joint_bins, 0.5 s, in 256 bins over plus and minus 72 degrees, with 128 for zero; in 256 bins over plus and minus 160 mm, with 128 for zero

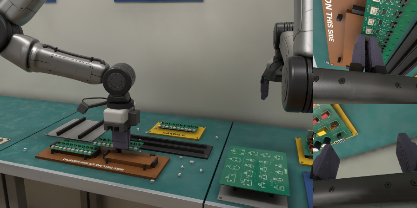R joints -31 4 -3 138 -1 -99 20, 215 -239 953, 13 -4 -99, 26 97 0, 94. L joints -29 42 -68 124 -14 -76 -12, -27 160 851, 0 0 -100, 100 2 0, 6. Torso joints 541. Base. Camera -724 -172 1186, 91 31 -28, 32 -95 0

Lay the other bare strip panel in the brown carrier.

128 128 128 128 128 128 128 255 126 119 123 120 120 128 128 13 128 128 128 128
